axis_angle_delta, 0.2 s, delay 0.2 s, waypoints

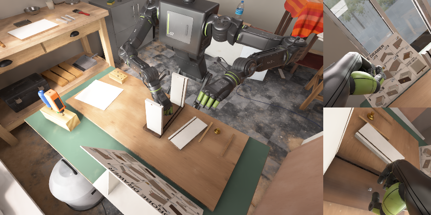R 438 154 879, 2 -11 -99, 14 98 -11, 9, tips 17 30 107, 18 65 108, 7 43 74, -10 41 65, -21 38 59. L 502 363 1103, 48 -13 -87, -84 23 -50, 0, tips 35 -65 102, 21 -42 64, 6 -40 64, -10 -38 58, -22 -37 54. Base. Camera 940 504 1594, -54 -39 -74, -60 80 1

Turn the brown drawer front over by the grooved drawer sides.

right position: 0.0 0.1 1.1; rotation: 0.98 0.13 0.16 0.5; gripper: 1.0; thumb: 0.0 0.0 0.0; index: 0.0 0.0 0.0; middle: 0.0 0.0 0.0; ring: 0.0 -0.1 0.0; little: 0.0 0.1 0.0
left position: 0.0 -0.1 0.0; rotation: 0.85 -0.14 -0.50 0.4; thumb: 0.0 0.0 0.0; index: 0.0 0.0 0.0; middle: 0.0 -0.1 0.1; ring: 0.0 0.0 0.0; little: 0.0 0.0 0.0
base: 0.0 0.0 0.0
